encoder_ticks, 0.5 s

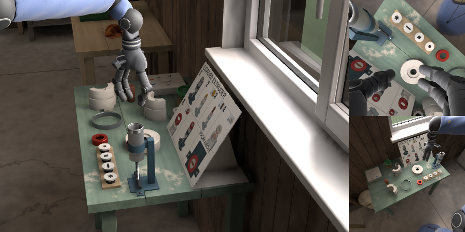R joints 14 138 -17 111 -74 43 19, 439 -696 235, -1 0 -100, 8 100 -1, 46, tips 0 -35 177, 15 34 178, -15 34 178. Torso joints 406. Base. Camera -725 -1751 990, 70 54 -47, 60 -80 0
2213,3615,1860,3315,1208,2537,2262,46,0,-35,177,15,34,178,-15,34,178,406,0,0,2048

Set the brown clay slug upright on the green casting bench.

2048,3593,2046,3335,1277,2515,2460,46,0,-35,177,15,34,178,-15,34,178,406,0,0,2048
